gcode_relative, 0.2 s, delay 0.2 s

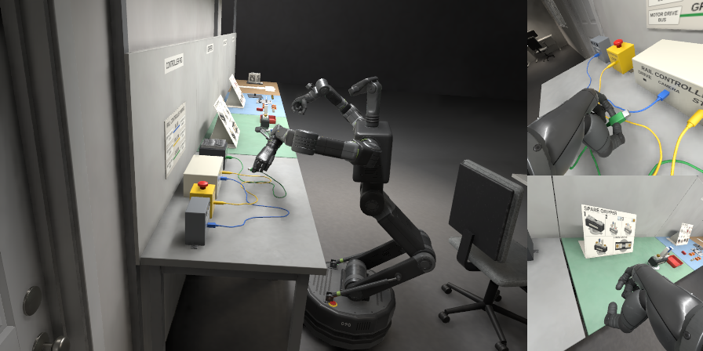R 452 -363 1123, 20 23 -95, 84 -54 5, 15, tips 17 26 107, 17 68 108, 7 43 74, -10 40 66, -21 39 59. L 538 257 953, 34 2 -94, -5 -100 -4, 5, tips 19 -33 107, 18 -59 108, 7 -45 63, -10 -43 56, -22 -42 51. Base. Camera 147 1899 1590, 19 -91 -36, -97 -23 7

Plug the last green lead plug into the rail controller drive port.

T1 G91 G1 X0.1 Y0.4 Z0.1 A0.0 B0.0 C0.0 S14.8
T2 G91 G1 X18.0 Y31.0 Z-16.3 A0.2 B-0.2 C4.8 S0.5
T2 M100 (thumb) -0.3 -3.6 -1.8
T2 M100 (index) 0.7 2.8 -2.0
